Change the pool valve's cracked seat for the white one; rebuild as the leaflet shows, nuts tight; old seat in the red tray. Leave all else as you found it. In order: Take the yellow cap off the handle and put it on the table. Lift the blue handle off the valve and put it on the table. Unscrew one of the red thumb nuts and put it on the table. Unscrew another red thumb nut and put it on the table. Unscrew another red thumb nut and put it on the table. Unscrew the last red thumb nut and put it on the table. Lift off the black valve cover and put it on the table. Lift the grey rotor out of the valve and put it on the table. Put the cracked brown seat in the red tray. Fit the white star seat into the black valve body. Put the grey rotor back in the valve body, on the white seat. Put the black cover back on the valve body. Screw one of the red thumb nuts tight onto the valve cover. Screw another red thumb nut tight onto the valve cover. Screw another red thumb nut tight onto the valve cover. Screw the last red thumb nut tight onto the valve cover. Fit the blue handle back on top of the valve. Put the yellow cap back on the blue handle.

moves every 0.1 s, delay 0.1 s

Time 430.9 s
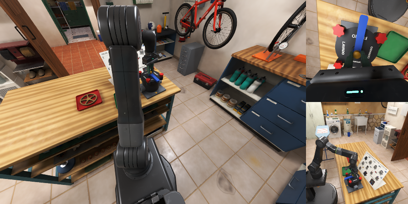C548 R496606422500600500435500424023e479519335

hold
R500501499
R500498499
R500497499
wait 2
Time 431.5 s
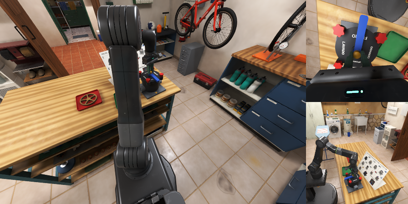C548 R496606421500600500435500424023e479519335

hold
R499498498500500500518
hold
hold
R500498499
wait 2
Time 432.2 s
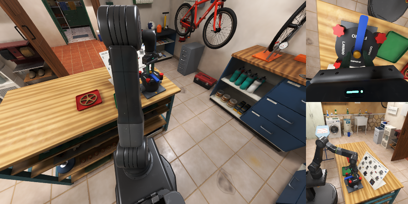C548 R496606421500600500435500424041e479518335

hold
hold
R499489499
R499479498
R499471492
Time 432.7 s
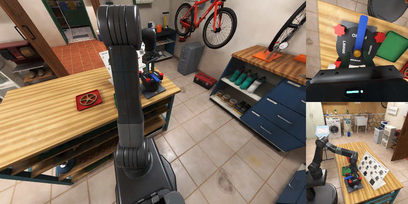C548 R496601421500600500435500424041e479518333

R499467485500500500519
R497465476
R495466467
R495469461
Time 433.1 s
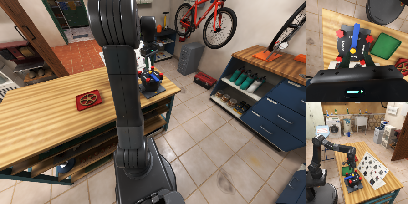C548 R494587412500600500435500424059e479513322

R495474460
R496486466
R497497474
R498501486
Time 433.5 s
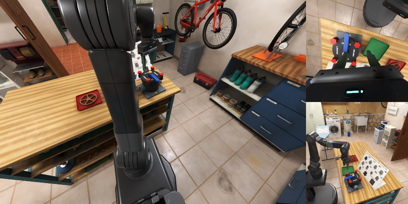C548 R493580398500600500435500424060e479508307

hold
hold
R500500500
hold
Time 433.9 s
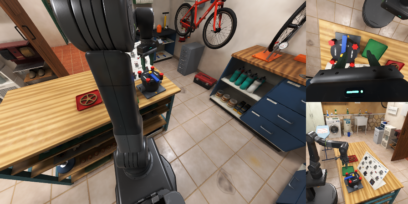C548 R493581397500600500435500424060e479508306

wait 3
R500500500
hold
R500500499
hold
hold
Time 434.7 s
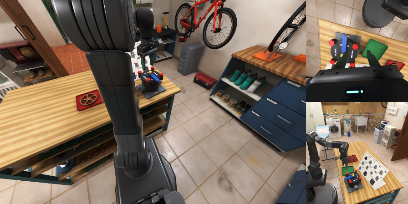C548 R493581397500600500435500424060e479508306

hold
hold
hold
hold
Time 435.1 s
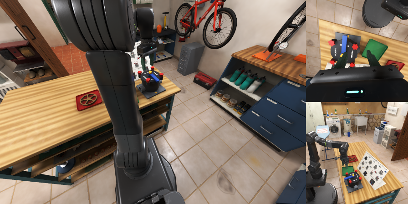C548 R493581397500600500435500424060e479508306

hold
hold
hold
hold
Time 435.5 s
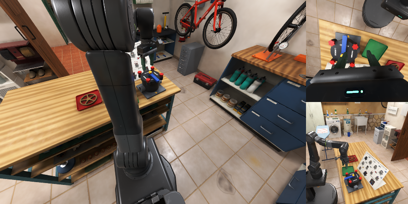C548 R493581397500600500435500424060e479508306

done
